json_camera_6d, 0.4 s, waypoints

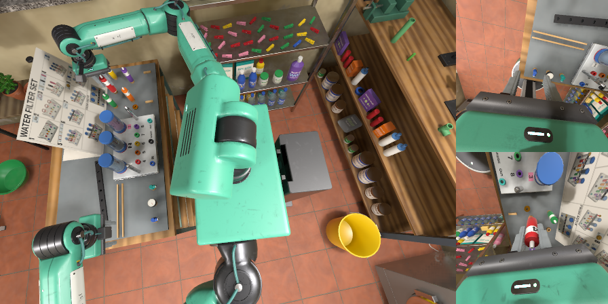R -502 -287 840, 1 31 95, -95 29 -8, 25. L -380 266 661, 2 32 95, -21 -93 31, 50. Base. Camera 1836, -1 -31 -95
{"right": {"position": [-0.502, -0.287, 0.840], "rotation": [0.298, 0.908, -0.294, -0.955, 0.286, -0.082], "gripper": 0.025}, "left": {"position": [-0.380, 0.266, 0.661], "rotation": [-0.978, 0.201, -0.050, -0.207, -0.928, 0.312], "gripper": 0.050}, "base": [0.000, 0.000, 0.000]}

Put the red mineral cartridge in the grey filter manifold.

{"right": {"position": [-0.437, -0.156, 0.794], "rotation": [0.298, 0.906, -0.302, -0.954, 0.289, -0.076], "gripper": 0.012}, "left": {"position": [-0.380, 0.266, 0.661], "rotation": [-0.978, 0.201, -0.050, -0.207, -0.928, 0.310], "gripper": 0.050}, "base": [0.000, 0.000, 0.000]}
